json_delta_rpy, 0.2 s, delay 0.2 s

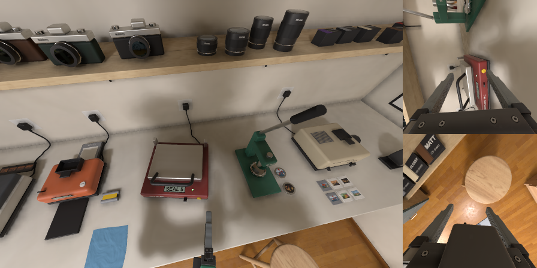R 389 -389 740, 0 0 -100, 0 -100 0, 80. L 311 52 985, 80 52 -31, -26 -16 -95, 80. Base. Head 36 52. Camera 261 44 1541, 50 36 -79, 59 -81 0

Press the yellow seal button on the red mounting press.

{"done": true}
